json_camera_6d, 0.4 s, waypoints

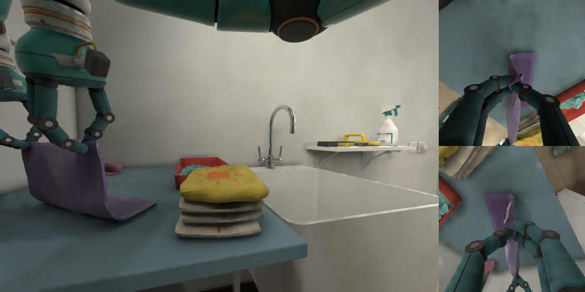R -224 -6 240, -11 94 31, -38 25 -89, 0, tips 0 -6 145, 12 8 145, -12 7 148. L -419 -9 313, 15 97 20, 35 -24 90, 0, tips 0 8 145, 12 -7 144, -12 -5 146. Base. Head -3 3. Camera 160, 0 -100 -5
{"right": {"position": [-0.224, -0.006, 0.240], "rotation": [0.918, 0.220, -0.331, -0.381, 0.248, -0.891], "gripper": 0.000, "thumb": [0.000, -0.006, 0.145], "index": [0.012, 0.008, 0.145], "middle": [-0.012, 0.007, 0.148]}, "left": {"position": [-0.419, -0.009, 0.313], "rotation": [-0.922, 0.069, 0.381, 0.355, -0.243, 0.903], "gripper": 0.000, "thumb": [0.000, 0.008, 0.145], "index": [0.012, -0.007, 0.144], "middle": [-0.012, -0.005, 0.146]}, "base": [0.000, 0.000, 0.000], "head": [-0.051, 0.050]}

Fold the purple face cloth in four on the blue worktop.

{"right": {"position": [-0.229, 0.027, 0.228], "rotation": [0.915, 0.217, -0.339, -0.382, 0.201, -0.902], "gripper": 0.000, "thumb": [0.000, 0.021, 0.126], "index": [0.012, -0.013, 0.134], "middle": [-0.012, -0.019, 0.133]}, "left": {"position": [-0.425, 0.024, 0.303], "rotation": [-0.921, 0.067, 0.384, 0.366, -0.191, 0.911], "gripper": 0.000, "thumb": [0.000, -0.021, 0.126], "index": [0.012, 0.012, 0.135], "middle": [-0.012, 0.016, 0.134]}, "base": [-0.001, 0.000, -0.001], "head": [-0.049, 0.051]}
